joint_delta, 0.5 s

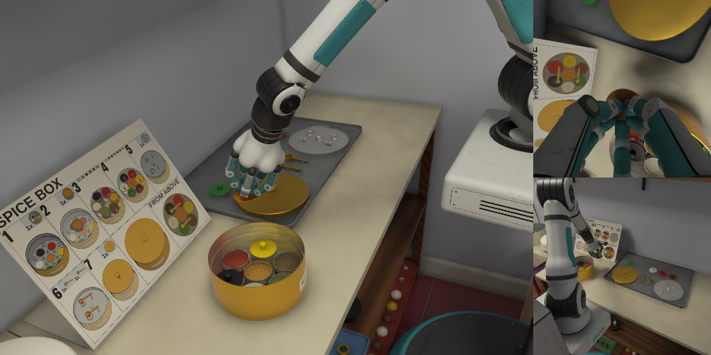R joints -38 23 112 -29 28 -86, 541 309 159, 40 2 -92, -78 54 -32, 9, tips 0 -13 147, 11 -3 147, 6 10 145, -8 11 146, -14 -4 147. Torso joints 658. Base. Camera 1 960 708, 51 -68 -53, -83 -55 -9

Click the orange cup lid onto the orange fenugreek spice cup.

R367520503442527679491t500508495i491502495m495492495r506490494l512503494 B500500500
